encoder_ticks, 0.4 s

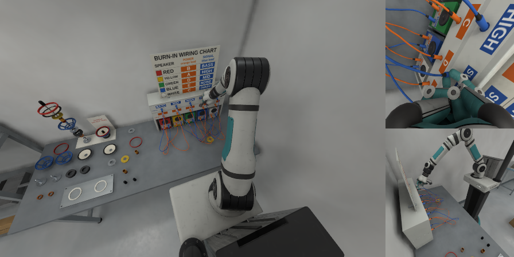R joints 22 33 102 55 21 -44, 705 -178 256, 58 8 -81, 74 -47 48, 28, tips 0 45 54, -14 7 63, 9 -3 137, -11 4 139, 15 1 66. Torso joints 780. Base. Camera 12 161 919, 57 -20 -80, -33 -94 0
2296,2424,3213,2674,2286,1552,28,0,45,54,-14,7,63,9,-3,137,-11,4,139,15,1,66,780,0,0,2048

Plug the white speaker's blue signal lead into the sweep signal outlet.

2292,2432,3200,2663,2287,1566,13,0,40,70,6,-2,24,0,2,137,0,0,134,-5,5,20,780,0,0,2048
